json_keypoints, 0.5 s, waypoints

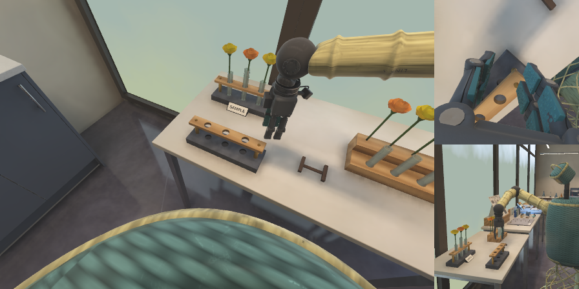R 577 39 151, 0 1 -100, -94 -35 0, 45. Camera 119 30 600, 57 25 -79, 41 -91 0
{"arm": {"points": [576.9, 38.4, 271.0, 607.2, 50.5, 151.0, 546.3, 27.9, 150.9]}}

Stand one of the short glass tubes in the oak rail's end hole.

{"arm": {"points": [621.2, -136.2, 281.8, 640.0, -110.4, 161.7, 601.6, -162.7, 162.0]}}
